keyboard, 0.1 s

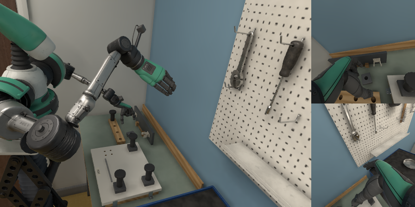R 47 277 775, 25 67 70, 89 13 -44, 96, tips 15 -12 123, 21 106 124, 4 106 125, -13 107 122, -28 104 102. L -102 730 1213, 23 94 -24, -72 -1 -69, 54, tips 15 0 125, 15 -94 126, 6 -43 74, -10 -40 66, -21 -39 60. Base. Camera 852, 5 44 90, 99 -11 0

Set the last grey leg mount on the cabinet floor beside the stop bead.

L> a2 f4 w5 q8 l1 x1
